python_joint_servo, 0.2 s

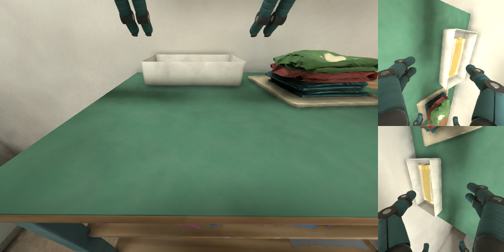R joints 109 65 -63 133 66 -95 -89, 492 -120 198, 61 0 -79, -79 -1 -61, 100, tips 0 -59 145, 12 58 146, -12 58 146. L joints 109 55 -61 129 -115 101 94, 489 80 199, 60 1 -80, 80 1 60, 100, tips 0 59 146, 12 -58 147, -12 -58 147. Torso joints 405. Base. Head 0 36. Camera 186 0 149, 81 0 -58, 0 -100 0
right.servo_j([1.910, 1.131, -1.107, 2.324, 1.158, -1.657, -1.557])
right.gripper.move(0.100)
right.move_thumb(0.000, -0.059, 0.145)
right.move_index(0.012, 0.058, 0.146)
right.move_middle(-0.012, 0.058, 0.146)
left.servo_j([1.907, 0.963, -1.069, 2.258, -2.004, 1.770, 1.649])
left.gripper.move(0.100)
left.move_thumb(0.000, 0.059, 0.146)
left.move_index(0.012, -0.058, 0.147)
left.move_middle(-0.012, -0.058, 0.147)
torso.move(0.405)
base.move(0.000, 0.000, 0.000)
head.move(0.002, 0.621)

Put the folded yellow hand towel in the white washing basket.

right.servo_j([1.913, 1.131, -1.105, 2.329, 1.166, -1.663, -1.551])
left.servo_j([1.917, 0.968, -1.082, 2.271, -2.004, 1.766, 1.664])
head.move(0.003, 0.620)
